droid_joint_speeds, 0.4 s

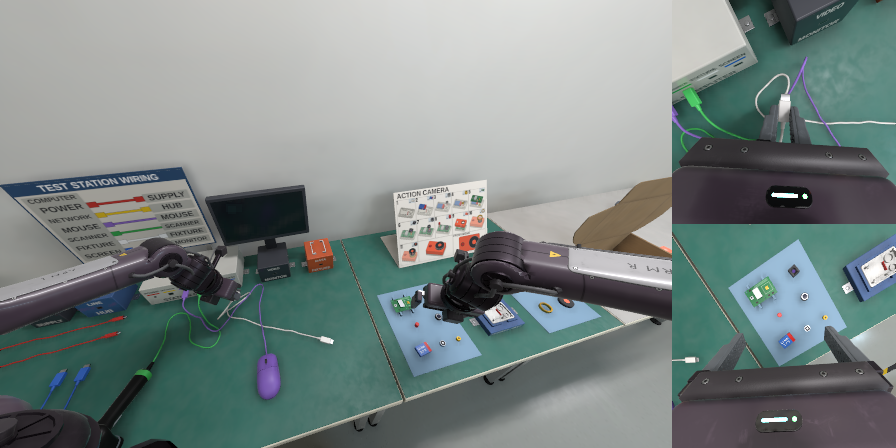R joints 108 43 -120 115 -62 -14 159, 497 -168 179, 34 0 -94, 0 -100 0, 110. L joints 43 84 -63 105 -51 -14 101, 460 419 96, 34 -2 -94, -5 -100 0, 15. Torso joints 787. Base. Camera 139 20 709, 76 17 -63, 22 -98 0

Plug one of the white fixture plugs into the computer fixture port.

[0.00, 0.00, 0.00, 0.00, 0.00, 0.00, 0.00, 0.00, -0.08, -0.04, 0.02, -0.40, 0.02, -0.11, 0.64, 1.00, 0.000, 0.000, 0.000, 0.000]
